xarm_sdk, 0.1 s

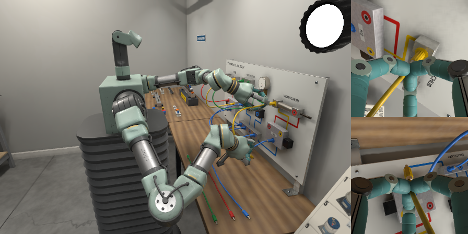R 508 -290 158, 70 37 -61, 8 81 59, 0, tips 0 -6 134, 8 4 133, -8 4 133. L 621 -209 340, 85 -25 -46, 50 63 60, 0, tips 0 8 135, 7 -3 133, -7 -3 134. Base. Camera 95 -955 610, 16 92 -35, 98 -18 -4
right.set_servo_cartesian([507.6, -289.6, 158.4, 136.3, 32.0, 147.1])
right.set_gripper_position(0)
right.move_thumb(0.0, -5.9, 133.8)
right.move_index(8.1, 4.3, 133.0)
right.move_middle(-8.1, 3.7, 132.7)
left.set_servo_cartesian([621.5, -209.0, 340.2, 127.5, 41.4, 100.5])
left.set_gripper_position(0)
left.move_thumb(0.0, 7.7, 134.7)
left.move_index(7.5, -3.3, 133.4)
left.move_middle(-6.7, -2.6, 133.7)
base.move(0.0, 0.0, 0.0)

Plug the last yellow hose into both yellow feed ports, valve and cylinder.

right.set_servo_cartesian([526.1, -295.0, 170.7, 138.2, 44.2, 146.8])
right.set_gripper_position(141)
right.move_thumb(0.0, 16.3, 113.0)
right.move_index(-20.1, -11.7, 102.2)
right.move_middle(19.3, -10.8, 102.9)
left.set_servo_cartesian([620.1, -209.2, 340.5, 127.6, 41.3, 100.6])
left.set_gripper_position(149)
left.move_thumb(0.0, -13.6, 113.2)
left.move_index(-20.5, 11.5, 103.1)
left.move_middle(21.3, 12.0, 102.2)
base.move(0.1, 0.0, 0.0)
